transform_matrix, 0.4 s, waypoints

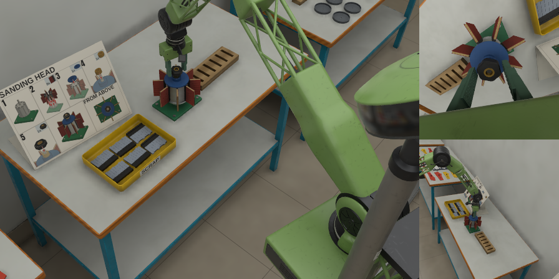R 966 17 167, 0 0 -100, 2 100 0, 52. Base. Camera -320 775 1506, 53 -38 -76, -56 -83 3
matrix: -1.000 0.021 0.002 0.966 0.021 1.000 -0.002 0.017 -0.002 -0.002 -1.000 0.167; gripper: 0.052
base: 0.000 0.000 0.000

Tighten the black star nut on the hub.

matrix: -0.810 -0.587 0.003 0.966 -0.587 0.810 0.000 0.017 -0.002 -0.002 -1.000 0.167
